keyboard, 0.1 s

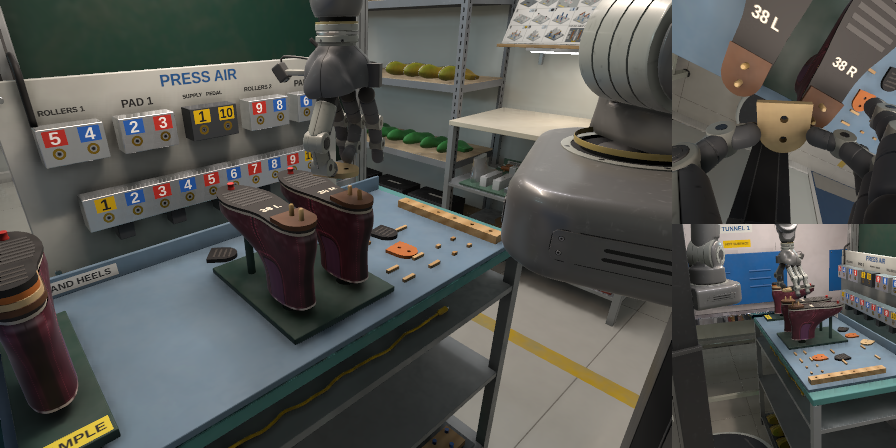R 1 203 646, 0 100 0, 41 0 91, 46, tips 0 -36 160, 30 95 176, 0 33 162, -30 95 176. Base. Camera 479, -1 42 91, 100 2 0

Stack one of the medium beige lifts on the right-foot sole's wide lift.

> d7 f3 w12 e8 x15
